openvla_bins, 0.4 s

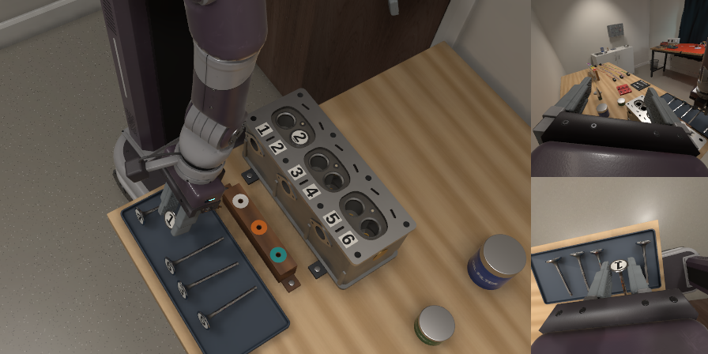R -138 61 941, -34 61 72, -54 -75 39, 31. L 221 -243 814, 7 90 -42, -96 17 20, 94. Camera 927, 7 -49 -87

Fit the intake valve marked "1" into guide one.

152 108 116 140 142 118 0 128 128 128 128 128 128 255
